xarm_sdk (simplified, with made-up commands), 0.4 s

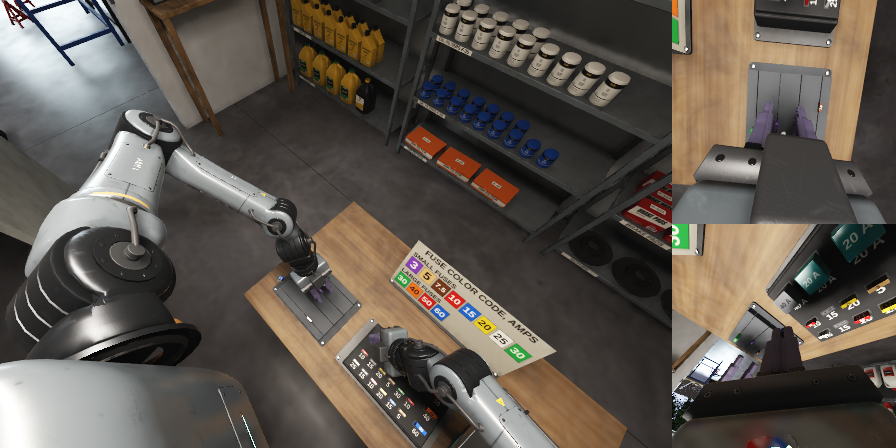R 329 67 117, -8 43 -90, -47 -81 -35, 4. L 280 250 104, 10 -43 -90, -99 -11 -5, 31. Base. Camera 196 55 893, 26 40 -88, 84 -55 0
right.set_servo_cartesian([328.9, 66.7, 117.1, -158.7, 15.6, -24.1])
right.set_gripper_position(33)
left.set_servo_cartesian([280.4, 249.9, 104.1, -176.5, -25.9, -85.4])
left.set_gripper_position(278)
base.move(0.0, 0.0, 0.0)

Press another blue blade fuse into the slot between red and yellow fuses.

right.set_servo_cartesian([307.4, 37.2, 104.7, -177.8, 7.0, -63.9])
right.set_gripper_position(0)
left.set_servo_cartesian([220.3, 343.2, 86.3, -177.7, -4.7, -90.9])
left.set_gripper_position(8)
base.move(-0.1, 0.0, 0.0)
